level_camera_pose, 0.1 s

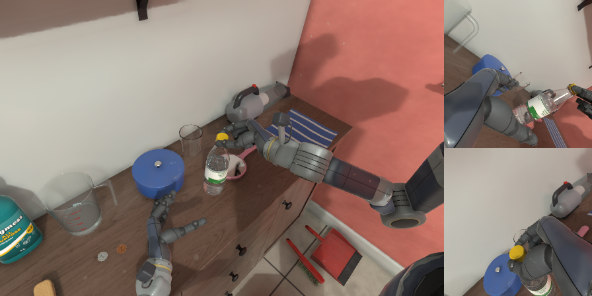R 32 456 496, -90 43 13, 14 0 99, 11, tips 15 29 124, 15 66 125, 6 45 63, -10 43 56, -22 42 51. L -50 566 354, 66 0 75, 75 0 -66, 93, tips 15 8 124, 21 -99 126, 4 -102 125, -12 -103 122, -28 -101 104. Camera 696, 5 70 71, 100 -7 0
R508614374410543513514500599011t500500500i500500500m500500500r500500500l500500500 L488641339566500575575500434093t500500500i500500500m500500500r500500500l500500500

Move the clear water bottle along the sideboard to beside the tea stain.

R505615365411543515516500599000t505532487i506469486r500499500l501500500 Li500498499r500501500
